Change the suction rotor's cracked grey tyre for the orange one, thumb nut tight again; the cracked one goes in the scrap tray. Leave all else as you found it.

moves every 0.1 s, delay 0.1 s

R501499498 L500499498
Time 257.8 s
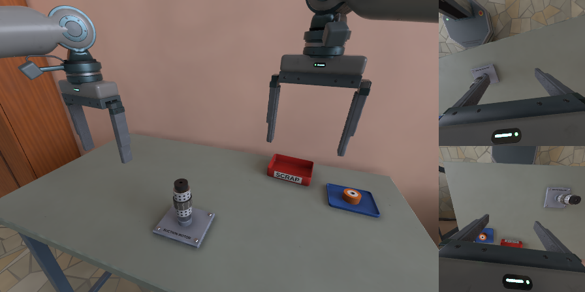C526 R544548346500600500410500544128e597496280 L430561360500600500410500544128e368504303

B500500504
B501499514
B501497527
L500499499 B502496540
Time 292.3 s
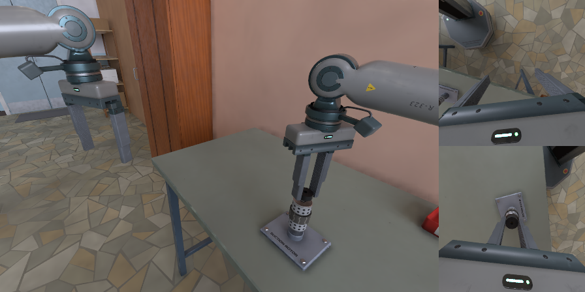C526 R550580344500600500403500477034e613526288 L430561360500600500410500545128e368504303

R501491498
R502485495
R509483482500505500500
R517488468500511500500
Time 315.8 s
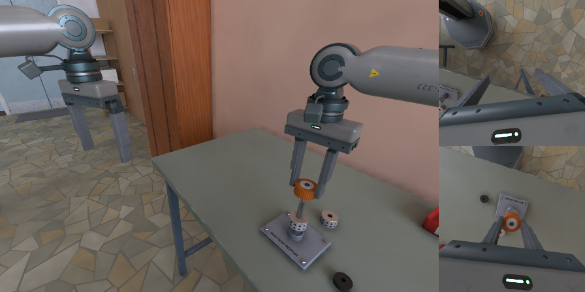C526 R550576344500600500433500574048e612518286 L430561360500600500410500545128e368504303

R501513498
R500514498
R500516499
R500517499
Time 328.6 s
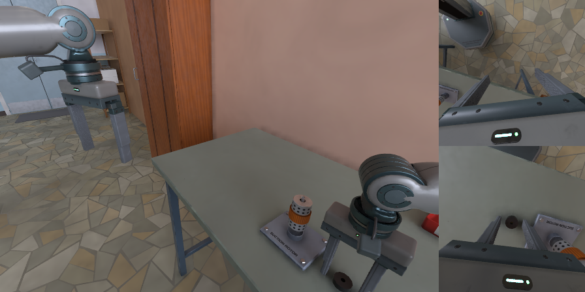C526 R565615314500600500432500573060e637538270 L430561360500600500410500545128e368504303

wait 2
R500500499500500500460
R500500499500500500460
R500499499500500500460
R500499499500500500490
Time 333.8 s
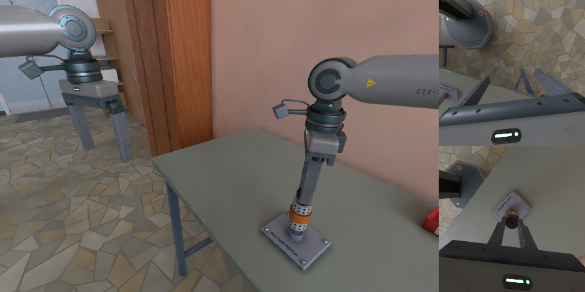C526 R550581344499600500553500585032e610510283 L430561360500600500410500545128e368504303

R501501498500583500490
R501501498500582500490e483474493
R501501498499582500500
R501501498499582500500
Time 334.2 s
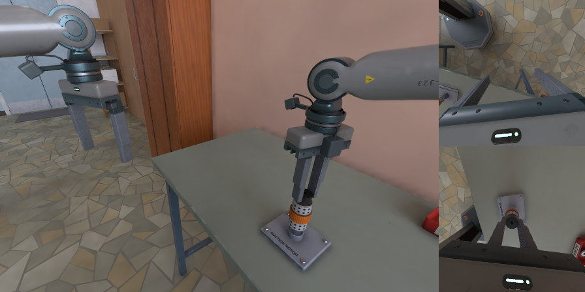C526 R550581344500600500599500512032e605501280 L430561360500600500410500545128e368504303

R501501498499583500500e477473492
R501501498499583500500
R501501498500583500500
R501501498500583500500
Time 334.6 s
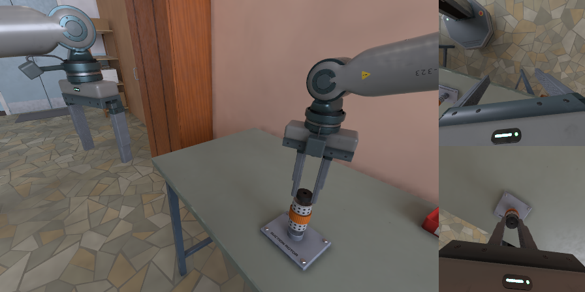C526 R550581344500600500571500430032e598492277 L430561360500600500410500545128e368504303

R501501498499582500500e466473492
R501501498499582500500
R501501498499582500500
R501501498499581500500
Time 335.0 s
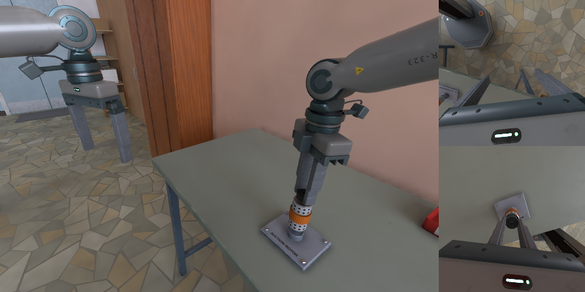C526 R550581344500600500491500400032e588484273 L430561360500600500410500545128e368504303

R501501498500563500500
R501501498500539500500
hold
hold
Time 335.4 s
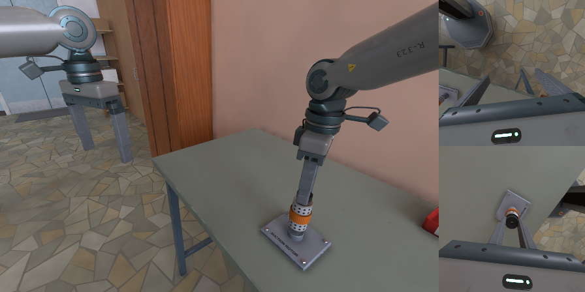C526 R550581344500600501440500420032e580479271 L430561360500600500410500545128e369504303

hold
hold
R501500498500475500515
R501499498499449500500e533521510
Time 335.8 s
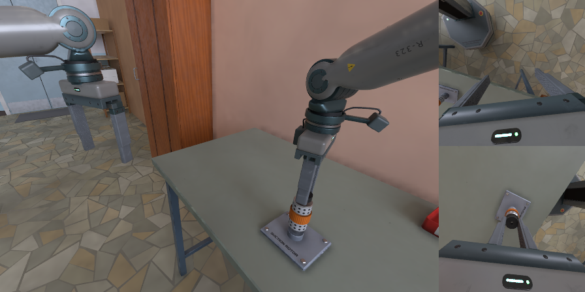C526 R550582344500600500442500418046e580479272 L430561360500600500410500545128e369504303

R501499498500429500500e546531514
R501498499500421500500
R501498500501419500500
R500498499501418500500
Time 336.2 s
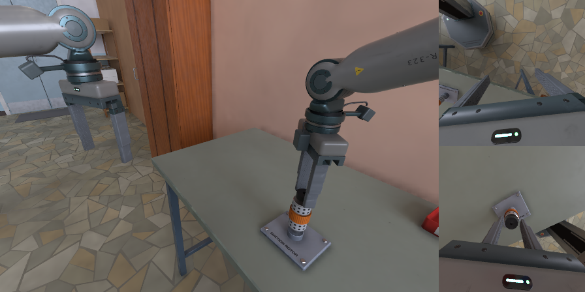C526 R550581344500600500519500402047e594488275 L430561360500600500410500545128e368504303

R500499499500418500500
R501499499500418500500
R501500499500418500500e522530512
R501499499500418501500
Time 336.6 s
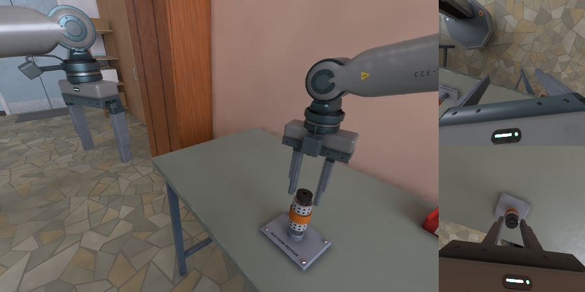C526 R550581344500600500588500453047e603498279 L430561360500600500410500545128e368504303

R501499499500418500500
R501499498500418500500
R501499499500418500500e513527510
R500500498500417500500
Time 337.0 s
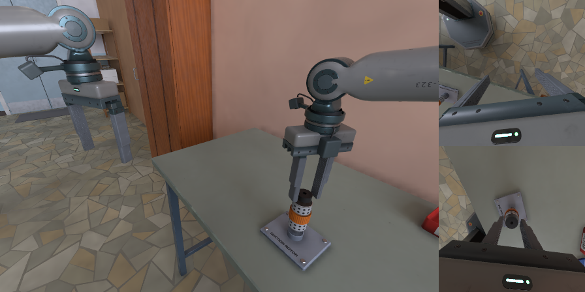C526 R550581344500600500592500539047e608507282 L430561360500600500410500545128e368504303

R500500499500417500500
R500500498500418500500e508525509
R501499499500422500500e505517506
R501499499500426500500
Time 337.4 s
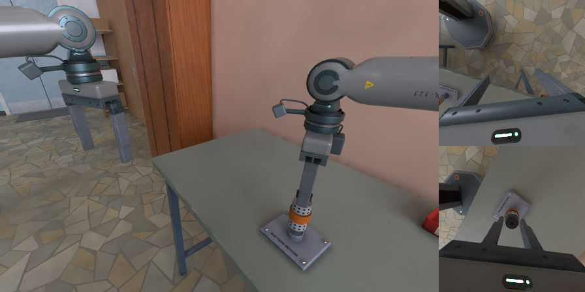C526 R550581344500600500528500596047e611514284 L430561360500600500410500545128e368504303

R501499498500426500500e503515506
R500499498500424500500
R501499499500421500500
R500499499500421500500
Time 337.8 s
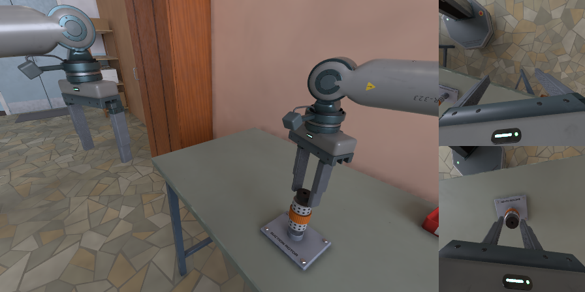C526 R550581344500600500449500586047e612519286 L430561360500600500410500545128e368504303

R500500499500421500500e502520508
R500500498500421500500
R500499498500442500460e500507503
R501499498500487500460
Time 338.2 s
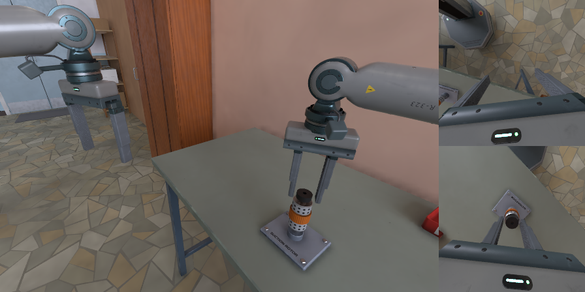C526 R550581344500600500402500521035e613525288 L430561360500600500410500545128e368504303

R501499499500531500490e496485496
R501499499500560500490
R501499499500573500490
R501499499500579500500
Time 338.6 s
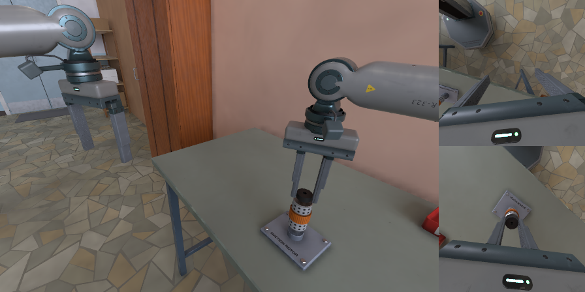C526 R550581344500600500420500561035e613520286 L430561360500600500410500545128e368504303

R501499499500581500500e493478494
R501499499500582500500
R501499498500583500500
R501499498500583500500e489475492
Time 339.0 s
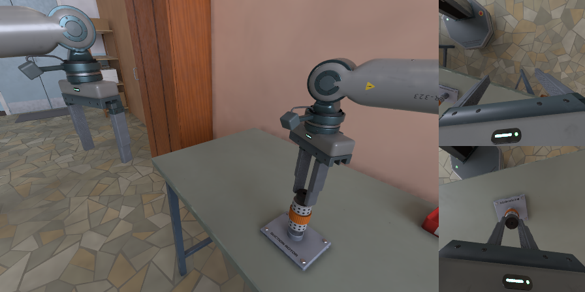C526 R550582344500600500496500600035e611513284 L430561360500600500410500545128e368504303

R501499498500583500500
R501499498500583500500
R501499498500583500500e485474492
R501499498500583500500
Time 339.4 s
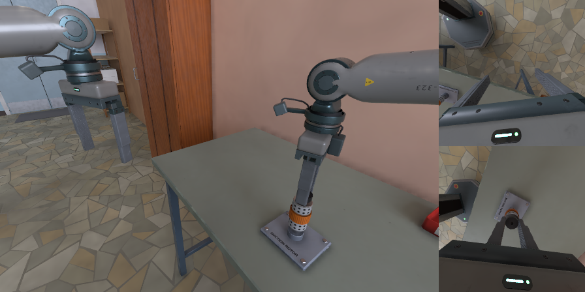C526 R550582344500600500576500565035e607505281 L430561360500600500410500545128e368504303

R501499498500583500500e480472491
R501499498500583500500
R501499498500583501500
R501499498500583500500e474472491
